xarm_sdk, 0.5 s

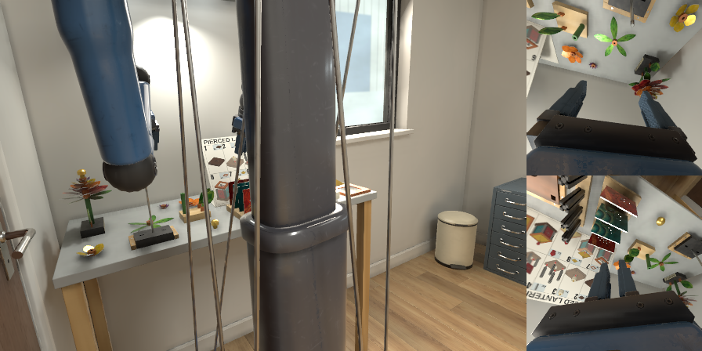R 427 -213 247, 43 5 -90, -47 87 -18, 18. L 524 102 288, 50 0 -86, 0 100 0, 94. Base. Camera -464 285 393, 81 -53 -23, -56 -83 -6
right.set_servo_cartesian([427.0, -213.2, 247.4, -168.7, 23.2, -147.2])
right.set_gripper_position(165)
left.set_servo_cartesian([523.6, 102.0, 287.9, -179.8, 30.3, -179.9])
left.set_gripper_position(850)
base.move(0.0, 0.0, 0.0)

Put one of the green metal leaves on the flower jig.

right.set_servo_cartesian([430.5, -216.4, 245.3, -169.0, 23.1, -147.3])
left.set_servo_cartesian([527.1, 98.6, 286.5, -180.0, 30.1, -180.0])
base.move(57.8, -68.6, 14.5)
